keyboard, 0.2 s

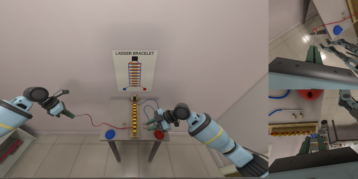R 87 510 267, -70 71 -1, 13 12 -98, 25. L -383 478 316, 33 94 6, 67 -19 -71, 3. Base. Head 0 40. Camera 620, 0 64 77, 100 0 0

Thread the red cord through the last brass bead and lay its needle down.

R> a6 r2 w2 i2 q1 L> d53 s18 k5 q9 l3 x3
